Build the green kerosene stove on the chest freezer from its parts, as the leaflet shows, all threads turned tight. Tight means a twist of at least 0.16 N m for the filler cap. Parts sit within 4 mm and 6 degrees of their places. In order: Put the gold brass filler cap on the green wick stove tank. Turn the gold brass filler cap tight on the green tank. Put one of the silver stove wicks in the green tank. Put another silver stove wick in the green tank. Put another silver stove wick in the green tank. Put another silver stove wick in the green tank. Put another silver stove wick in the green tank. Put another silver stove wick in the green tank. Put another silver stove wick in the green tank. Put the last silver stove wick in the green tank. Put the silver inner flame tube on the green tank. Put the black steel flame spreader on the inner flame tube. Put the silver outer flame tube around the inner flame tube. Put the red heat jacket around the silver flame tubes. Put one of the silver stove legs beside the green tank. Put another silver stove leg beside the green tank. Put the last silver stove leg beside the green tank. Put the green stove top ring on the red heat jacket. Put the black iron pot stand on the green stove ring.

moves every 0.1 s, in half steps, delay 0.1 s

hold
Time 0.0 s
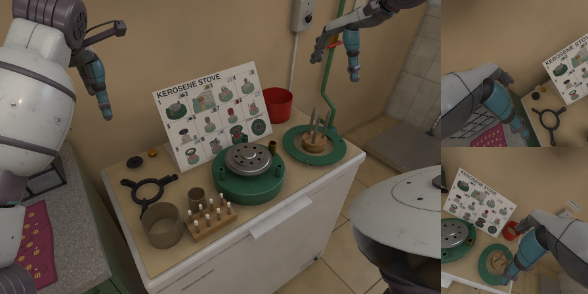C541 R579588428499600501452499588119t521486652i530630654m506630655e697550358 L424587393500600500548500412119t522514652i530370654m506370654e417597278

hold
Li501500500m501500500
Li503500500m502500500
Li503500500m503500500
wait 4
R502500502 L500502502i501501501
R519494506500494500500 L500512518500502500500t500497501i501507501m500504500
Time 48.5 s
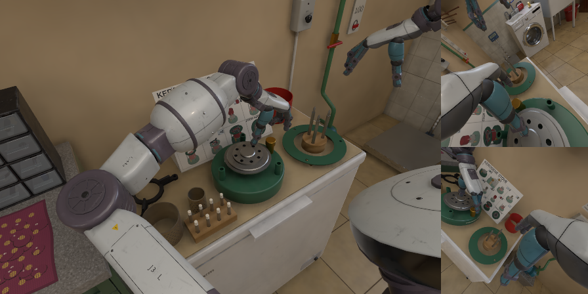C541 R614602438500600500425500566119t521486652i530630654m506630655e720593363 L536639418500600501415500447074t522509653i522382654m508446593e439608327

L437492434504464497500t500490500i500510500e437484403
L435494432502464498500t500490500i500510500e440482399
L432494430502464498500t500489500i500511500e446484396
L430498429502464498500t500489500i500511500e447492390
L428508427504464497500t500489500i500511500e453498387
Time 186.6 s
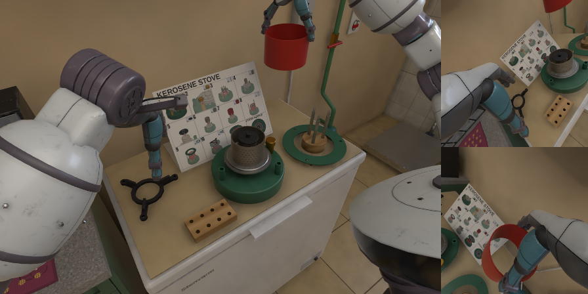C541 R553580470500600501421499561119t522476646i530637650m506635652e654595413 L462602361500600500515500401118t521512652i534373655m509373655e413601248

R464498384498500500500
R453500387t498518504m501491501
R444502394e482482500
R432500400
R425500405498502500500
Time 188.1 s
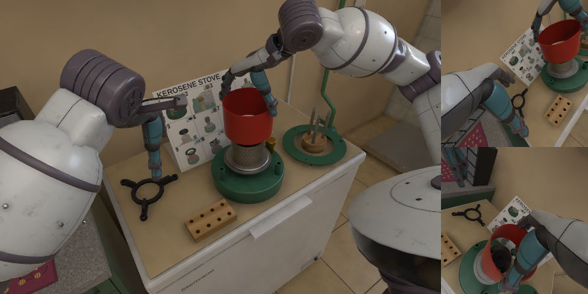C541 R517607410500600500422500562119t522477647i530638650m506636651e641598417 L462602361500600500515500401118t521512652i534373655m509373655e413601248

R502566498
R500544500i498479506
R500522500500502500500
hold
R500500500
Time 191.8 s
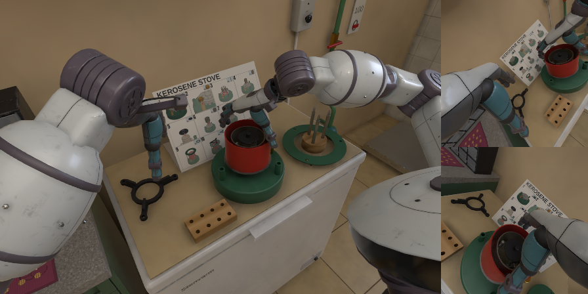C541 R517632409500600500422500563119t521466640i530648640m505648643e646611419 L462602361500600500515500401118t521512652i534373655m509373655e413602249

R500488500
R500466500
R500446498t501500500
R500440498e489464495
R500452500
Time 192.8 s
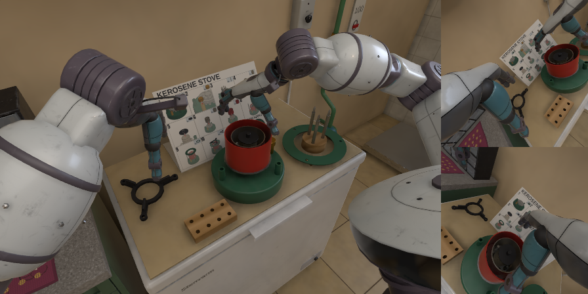C541 R517620409500600500422500563119t521467641i530649640m505649642e644605418 L462602361500600500515500401118t521512652i534373655m509373655e413601248

Rt500501502i501497503m501499501
Rt503507505i502491508m502494504
Rt500514509i503487510m502488509
Rt500516509i503484510m502485510
Rt502512506m502487508
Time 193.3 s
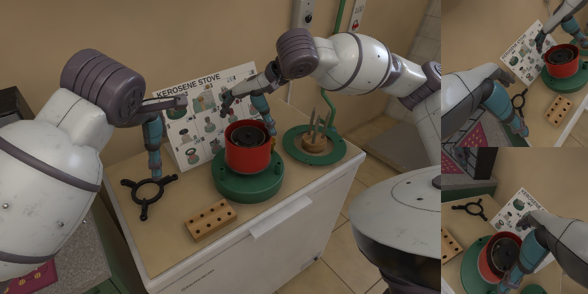C541 R517620409500600500422500563119t522476648i532639649m507641649e644605418 L462602361500600500515500401118t521512652i534373655m509373655e413601248

Rt500507503
hold
hold
R522496511500498500500t499502500i500498500m500498500
R547492522500496502500t500505501i500495500m500494500
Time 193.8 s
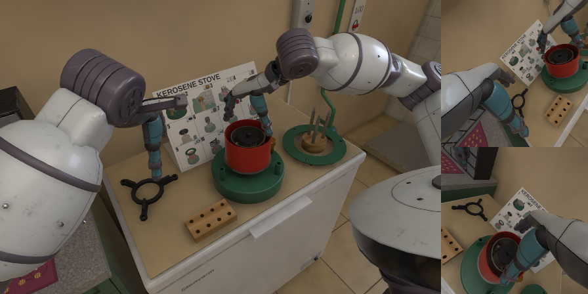C541 R517620409500600500422500563119t522486652i533628654m509631654e644605418 L462602361500600500515500401118t521512652i534373655m509373655e413601248

R577490536500496502500t500508501i500493500m500491500
R595492544503496504500t500509501i501494499m500490500e598522477
R601498549503494504500t500510500m500490500e609520469
R601506549t500510500i500495499m500490500
R601516549500494502500t500511500i500493499m500489500
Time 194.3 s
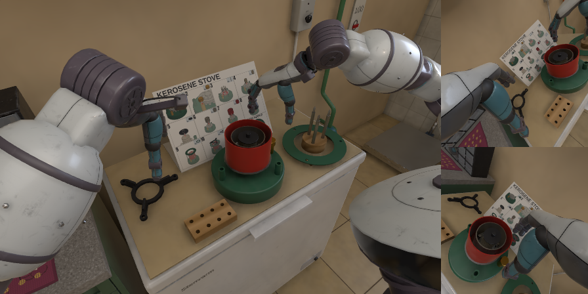C541 R538618419497600502420497559096t522499653i534616655m509617654e664609413 L462602361500600500515500401118t521512652i534373655m509373655e413601248

R601522549502494502500t500511500i500491499m500489500
R601528549503494504500t500511500i500490500m500489500e604532446
R599528547503494504500t500511500i500490500m500489500e595528443
R599530547500494502500t500511500i500489500m500489500e593524439
R595530546500494502500t500510500i500489500m500489500
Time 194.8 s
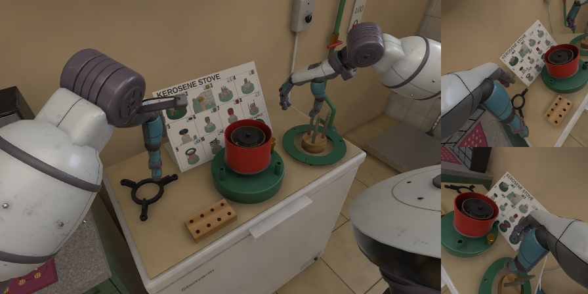C541 R563624432494600504417493555063t522516653i534601654m509599654e690617401 L462602361500600500515500401118t521512652i534373655m509373655e413601248

R584528539500496502500t500509500i500489500m500489500
R567522532502496502500t500509500i500489500m500489500
R545514522t500509500i500489500m500495500
R526508515500498500500t500508500i500496500m500495500
R511504507t500503500i500496500
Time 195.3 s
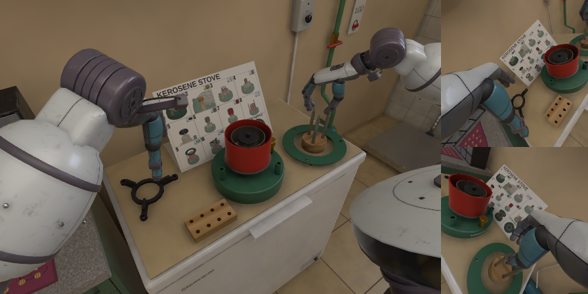C541 R580630440493600505415491552033t522531653i534583655m509584654e705622389 L462602361500600500515500401118t521512652i534373655m509373655e413601248

Rt500503500
Rt500504499i500496499m500498499
Rt499500500i500499500m500499500
Rt500502500i500499500m500499500
Rt500507498i499497499m500497499
Rt500500501i500501500m500501500
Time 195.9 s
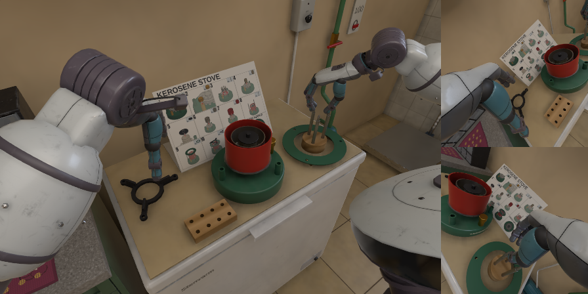C541 R581630441493600504415492552026t521535653i534580654m509581654e706622388 L462602361500600500515500401118t521512652i534373655m509373655e413601248

Rt500498501
Rm500502501
R502506498
R507518495
R509532495
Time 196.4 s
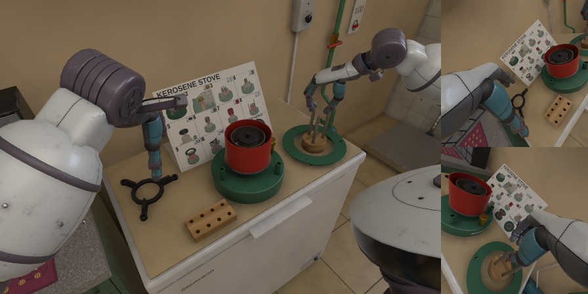C541 R581630440493600504415492552026t521535654i534581654m509582654e706622388 L462602361500600500515500401118t521512652i534373655m509373655e413601248

R508542497
R502544500500500502500
R500542500
R500532500
R500524500
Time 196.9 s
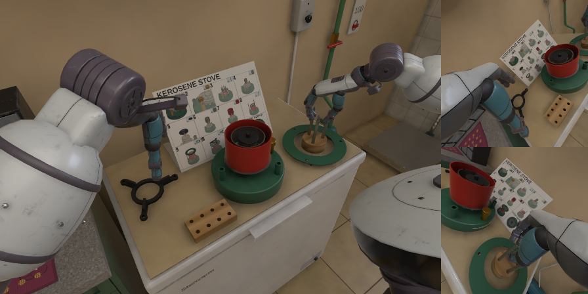C541 R583641440492600504415491552026t521535654i534581654m509582655e710624385 L462602361500600500515500401118t521512652i534373655m509373655e413601248

R500512500
hold
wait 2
R500502500t500505500i500498501m500496500
Rt500507500i500496501m500495500
R500504500i500495500m500495500
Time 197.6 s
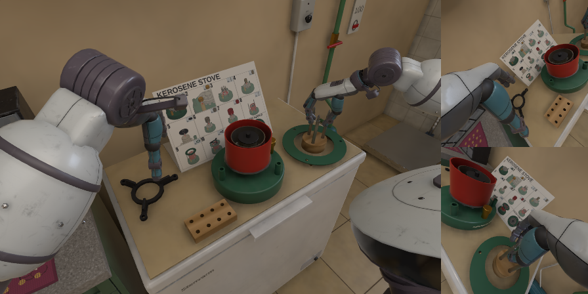C541 R583643440492600505415491552025t522536654i534581655m509581655e710625384 L462602361500600500515500401118t521512652i534373655m509373655e413601248

Rt500506500i500493500m500495500
Rt500505500i500493500m500495500
R500502500t500505500i500494500m500495500
Rt500506500i500493500m500495500
R500504500t500506500i500493500m500495500
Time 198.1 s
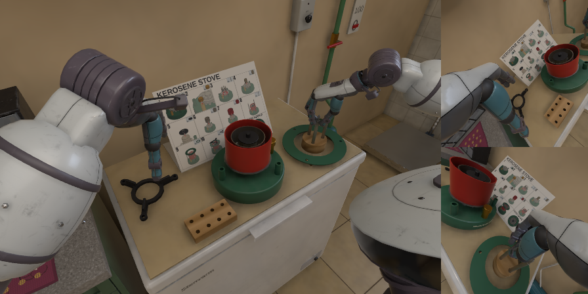C541 R583643440492600504415491552006t522545654i534571655m509572655e711625384 L462602361500600500515500401118t521512652i534373655m509373655e413601248

Rt500502499i500498499m500499499
Rt500506497i499497498m500498498
Rt501510495i498496497m500496497
R500500500t501512496i498495498m500495498
Rt500508498i499497499m500496499
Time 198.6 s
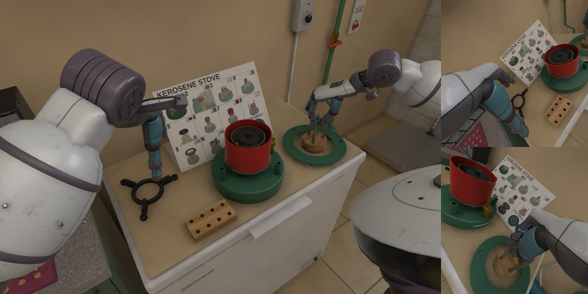C541 R583644440492600504415491552000t522549653i534567655m509570654e711625384 L462602361500600500515500401118t521512652i534373655m509373655e413601248

R500490500
R500476500
R500456500
R500440500
R486430484e481482521
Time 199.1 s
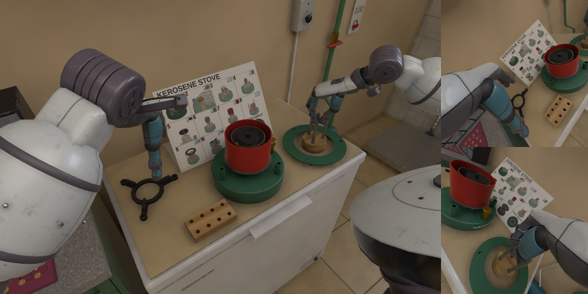C541 R583640440492600504415491552000t522549653i534568655m509570655e710624384 L462602361500600500515500401118t521512652i534373655m509373655e413601248

R460432457500502500500e468474530
R437436432i499496498m499496498
R427438423500502498500
R429440423500502498500t501509496i499495498
R430438425t501510496m500495497
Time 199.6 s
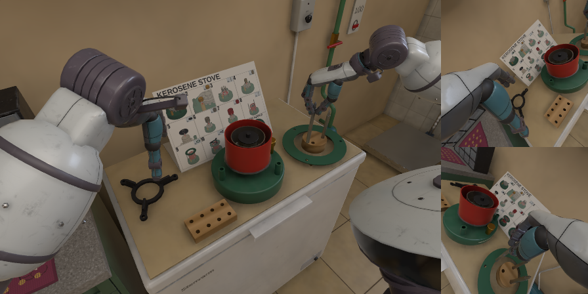C541 R572623428492600505415491553000t522549653i533567654m509570654e701619393 L462602361500600500515500401118t521512652i534373655m509373655e413601248

R432438424500502500500t501511496e429458546 Le500500498
R430438425e425450544
R430438425500502500500m500495498e421444541
R430438425
R430440425500502500500
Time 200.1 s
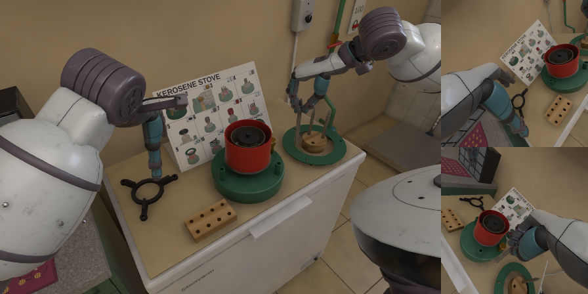C541 R557609411493600505416491554000t522550652i534567654m509570654e683608404 L462602361500600500515500401118t521512652i534373655m509373655e413601248

R428438427
R424440427500502500500
R418444432e395430518
R408456446500502500500t501509497m500495498e395432512
R395472467500502502500t501510497
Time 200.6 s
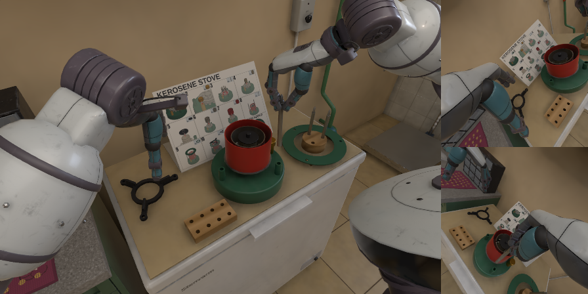C541 R536593391493600505417491556000t522550652i534567654m509570654e658593412 L462602361500600500515500401118t521512652i534373655m509373655e413601248

R386488493t500506498i499497499m500496499
R385498515500502502500t500507498
R391512531t501509497i499496498m499495498e408494508
R400534535500502502500i499495498e426506508 L500500500
R422564533500502502500t501511496
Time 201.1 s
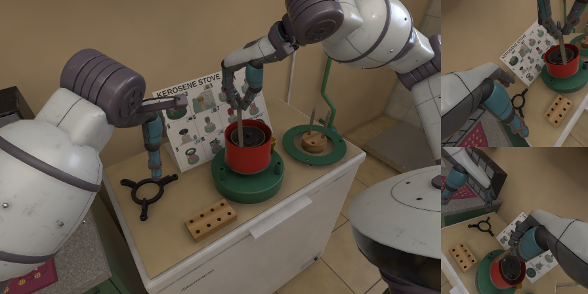C541 R511589388493600505418492557000t522550653i534567654m509570654e631585414 L462602361500600500515500401118t521512652i534373655m509373655e413601248

R451594523502502502500
R476602515502502502500
R493592509e510544513
R498566502500502502500
R502544500
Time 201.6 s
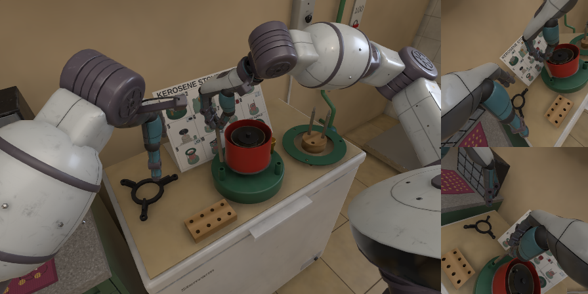C541 R496608394494600505419492558000t522551652i534567654m508570654e624594417 L462602361500600500515500401118t521512652i534373655m509373655e413601248

R500524498
R500510500
hold
hold
hold
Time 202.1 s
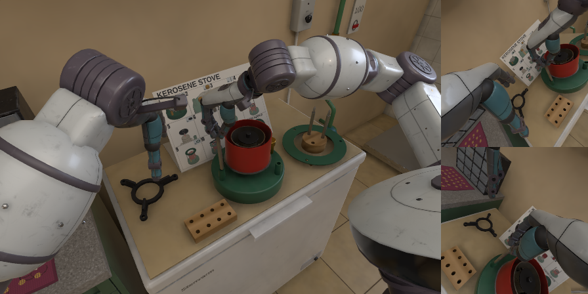C541 R496616394493600505420491559000t522551652i534567654m508570654e625597418 L462602361500600500515500401118t521512652i534373655m509373655e413601248

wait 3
R499502506
R496504513
R498504512
R499502506
hold
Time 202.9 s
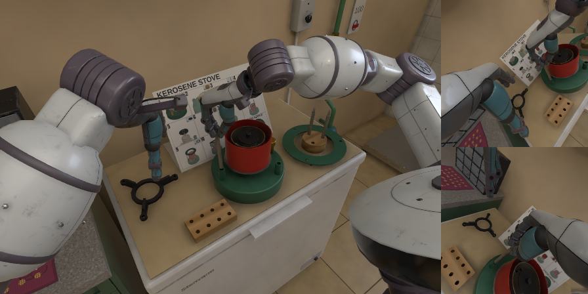C541 R496617396493600505420491559000t522551652i534567654m508570654e625598418 L462602361500600500515500401118t521512652i534373655m509373655e413601248

hold
hold
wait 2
R500502500
R500506498
R500512498
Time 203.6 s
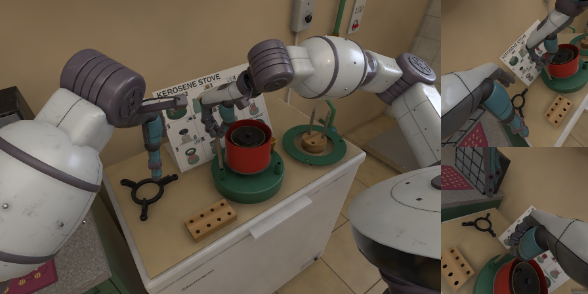C541 R496617396493600505420491559000t522551652i534567654m508570654e625598418 L462602361500600500515500401118t521512652i534373655m509373655e413601248

R500516498
R503520496
R505522491
R507530489
R505538491e506516503
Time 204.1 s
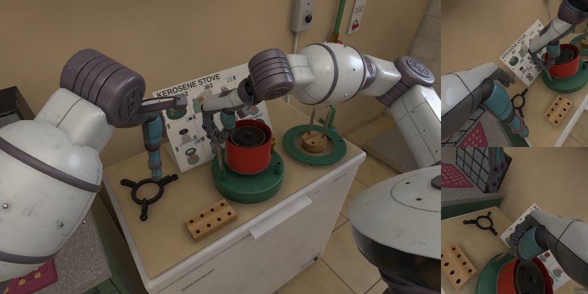C541 R496622395493600505420491559000t522551652i534567654m508570654e625600419 L462602361500600500515500401118t521512652i534373655m509373655e413601248

R503540496e508514503
R500532500
R500520500
R500514498
R500506500
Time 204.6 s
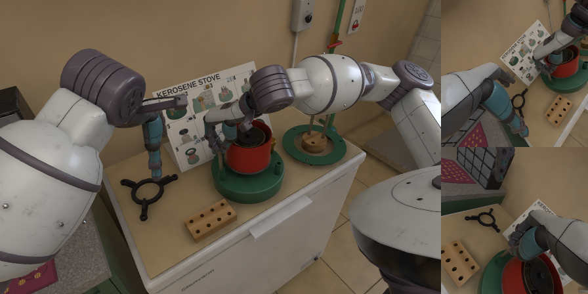C541 R497629394493600505420491559000t522551652i534566654m508570654e626604420 L462602361500600500515500401118t521512652i534373655m509373655e413601248

R500504500
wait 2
Rt500507498i499498499m500497498
R498502500t500498499i500504500m501502499
R498500500t499488501i501511501m501508501
Rt499485501i501513501m501510501
Rt499487502i500512501m501510502
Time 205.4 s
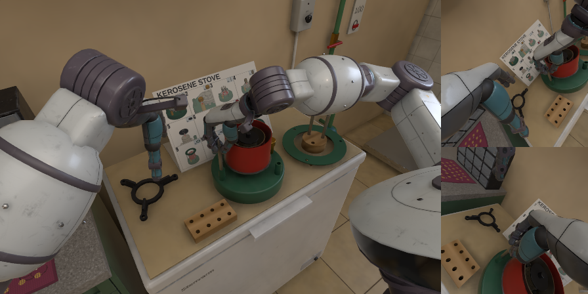C541 R497630394493600505420491559009t522545652i534573654m509575654e627604420 L462602361500600500515500401118t521512652i534373655m509373655e413601248

R500498500i499505500m500504500
Rt500498500i499501500
hold
hold
hold
R500486500t500499500i500501500m500501500
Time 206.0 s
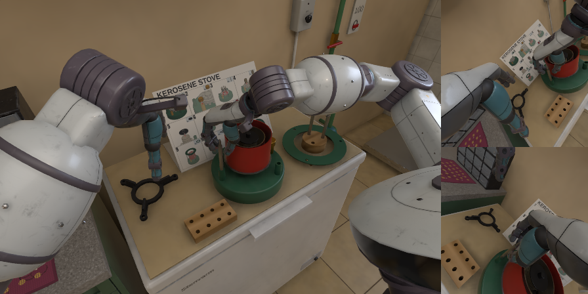C541 R497629394493600505420491559025t521536653i533581655m509581654e626604420 L462602361500600500515500401118t521512652i534373655m509373655e413601248

R500468500
R500446500
R504436501e499464492
R527428519500506500500e523462491
R553428537500510500500e545470490
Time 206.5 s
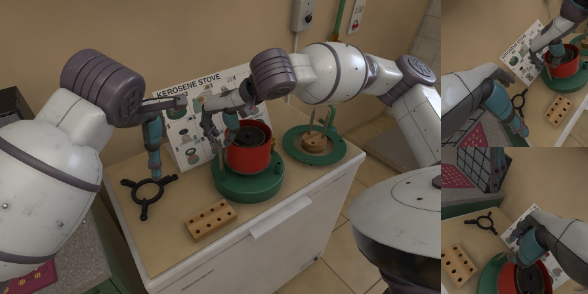C541 R497618394493600505420491559026t521535653i534581655m509582654e626599419 L462602361500600500515500401118t521512652i534373655m509373655e413601248

R573436551500514500500e563480490
R582442558500514500500e573486488
R587458561500514500500e583494487
R589474563500512500500e585502485
R591494563500512498500
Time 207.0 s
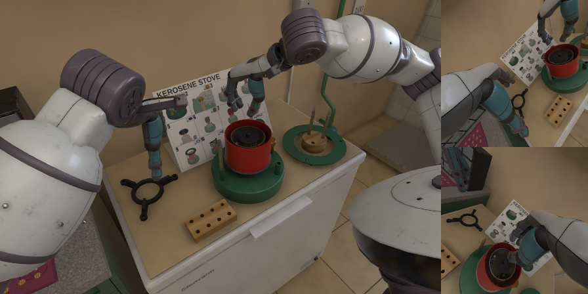C541 R517604408493600506427491568026t521535653i534581655m509582654e642594416 L462602361500600500515500401118t521512652i534373655m509373655e413601248

R591508563500512498500
R584520557500512500500
R573524551500510500500
R565526546500510498500e562520482
R560528543500510498500
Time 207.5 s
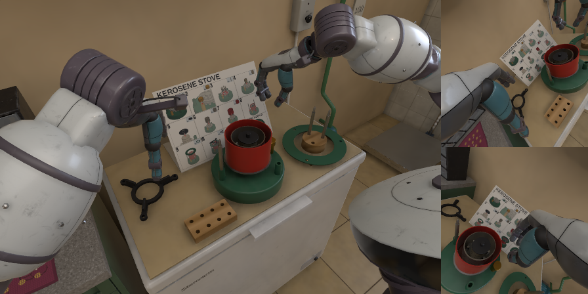C541 R538608422493600506434491574026t521535653i534581655m509582654e663601412 L462602361500600500515500401118t521512652i534373655m509373655e413601248

R560528543500510500500
R562530542500508500500
R562532542500508500500
R560534541500510498500e555524477
R560532541500510498500e555516473
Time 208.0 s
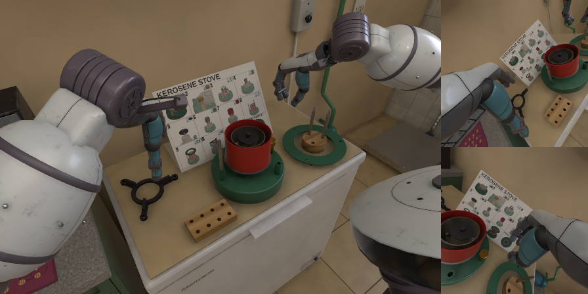C541 R553615433494600507440491579026t521535653i534581655m509582654e677608407 L462602361500600500515500401118t521512652i534373655m509373655e413601248

R560530541500510500500
R560532541500508500500
R560532543502508500500
R560532543502508500500
R560532541500510500500
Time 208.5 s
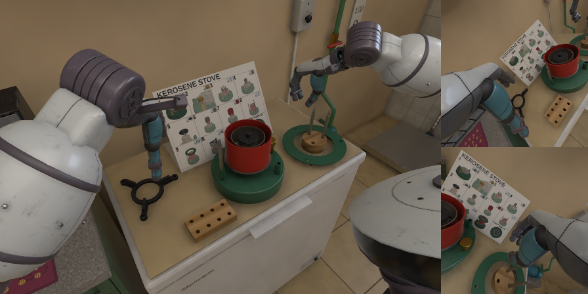C541 R567622442495600507446491583026t521535653i534582655m509582654e690613400 L462602361500600500515500401118t521512652i534373655m509373655e413601248

R560530541500510500500
R558534539500508500500
R542540529500506500500
R522548515e520510483
R507552505e513508488
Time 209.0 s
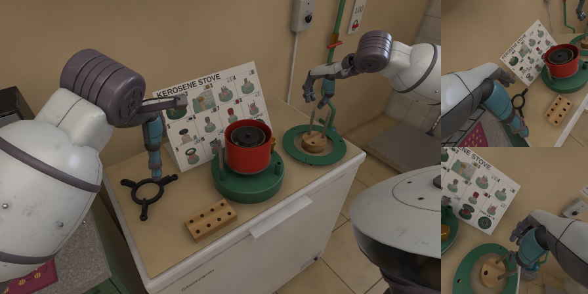C541 R581632452495600507452491587026t521535653i534581655m509582654e700618393 L462602361500600500515500401118t521512652i534373655m509373655e413601248

R502552502e515510488
R500544500
R500532500
R500518500
hold
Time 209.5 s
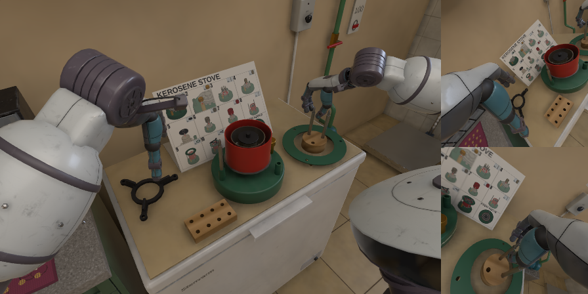C541 R582642453495600508452491587026t521535653i534581655m509582654e703621391 L462602361500600500515500401118t521512652i534373655m509373655e413601248

hold
hold
Rt500503500i500497500m500497500
R500502500t500504500i500495500m500495500
Rt500504500
R500504500t500504500i500495500m500495500
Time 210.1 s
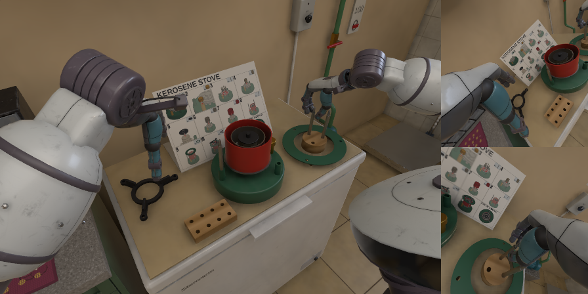C541 R582643453495600508452491587020t521538653i534578655m509578654e703621391 L462602361500600500515500401118t521512652i534373655m509373655e413601248

Rt500503500i500495500m500495500
Rt500503500i500495500m500495500
R500502500t500504500i500495500m500495500
Ri500495500m500495500
R500502500t500504500i500495500m500495500
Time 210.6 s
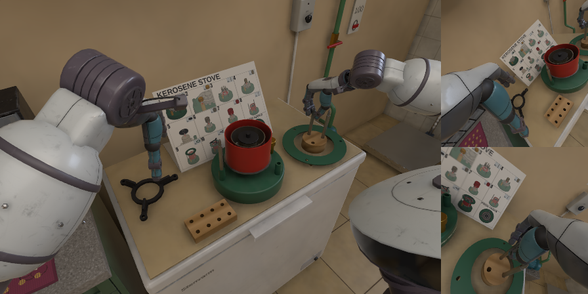C541 R581644453495600508452491587007t522543653i534571655m509571654e703621391 L462602361500600500515500401118t521512652i534373655m509373655e413601248

Rt500504500i500494500m500495500
Rt500502499i500499499m500499499
Rt500505498i499498498m500498498
Rt500508497m499497497
R500492500
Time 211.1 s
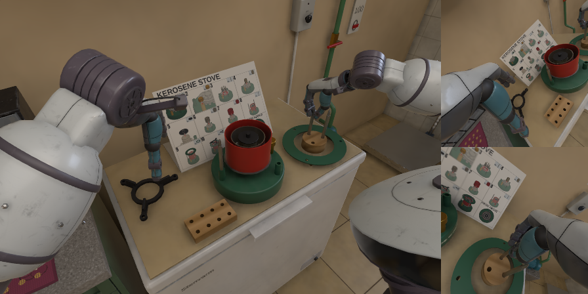C541 R582644453495600508452491587002t522545653i533567654m509568654e703621391 L462602361500600500515500401118t521512652i534373655m509373655e413601248

R500476500i499497499
R500456500m500496499
R500438500
R479434495500492500500
R444442485500476500500e458478534
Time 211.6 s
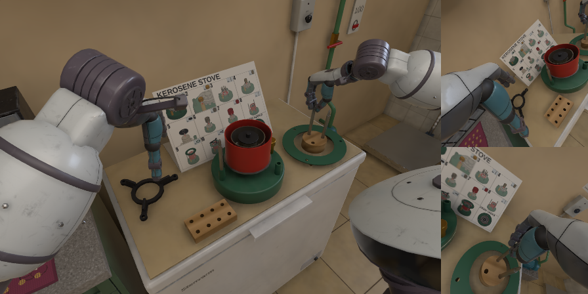C541 R582635453495600508452491587000t522546652i533567654m509567654e702620392 L462602361500600500515500401118t521512652i534373655m509373655e413601248

R415452479500464498500t500507498e447474541
R404454478500460498500
R404454476500458500500
R408460476500458502500
R414464477500458502500
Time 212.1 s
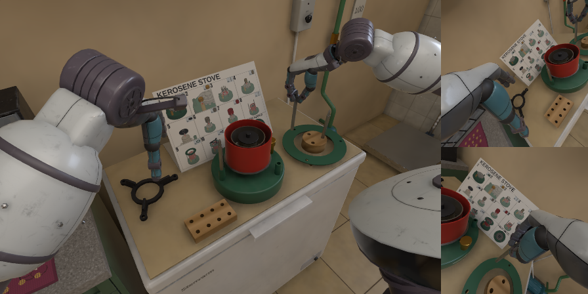C541 R560623447494600506427492568000t522546652i533567654m509567654e688614402 L462602360500600500515500401118t521512652i534373655m509373655e413601248

R421466480500460502500t500508498i500496499m500496498e438488534
R417470479500460502500t500510497m500495497e432486533
R406472476500464502500i499495499e424482534
R396482473498464500500t501511497
R391496472498462500500i499495498
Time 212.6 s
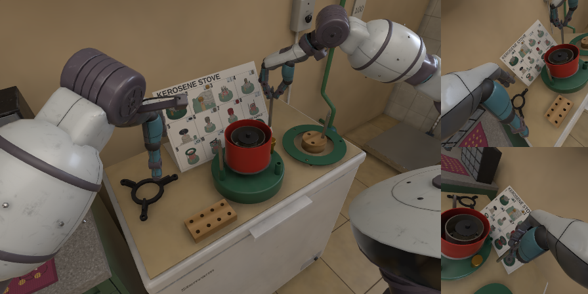C541 R538615441492600504409491539000t522547652i534566654m509567654e671611411 L462602361500600500515500401118t521512652i534373655m509373655e413601248

R402506477500462500500t501509497i499496498m499495498
R421508480500468502500t501510497i499495498
R446506485500478502500m499494498e453500512
R466504490500486502500t500508497m500495498e469502508
R483502494500492502500t500509497e482502504
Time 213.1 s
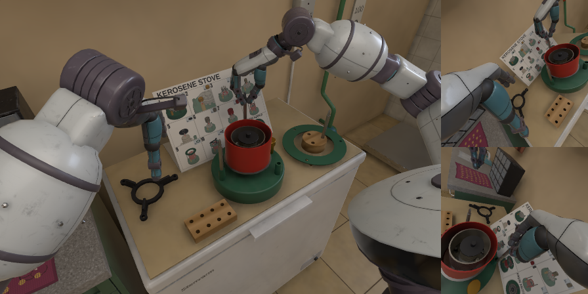C541 R518616436492600501401492514000t522548652i534566654m508566654e650611418 L462602361500600500515500401118t521512652i534373655m509373655e413601248

Rt500508497i498496498e490508503
Rt500506498i499497499m500497499
hold
R500500500i499496499
hold
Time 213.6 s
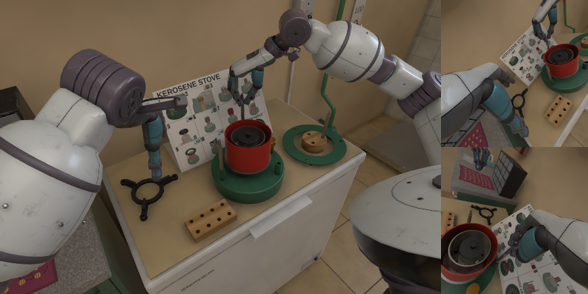C541 R516616435491600501401491511000t522547652i534567654m509566654e648612418 L462602361500600500515500401118t521512652i534373655m509373655e413601248

Rt500507498
hold
hold
R500504500
R498510500
R498514500
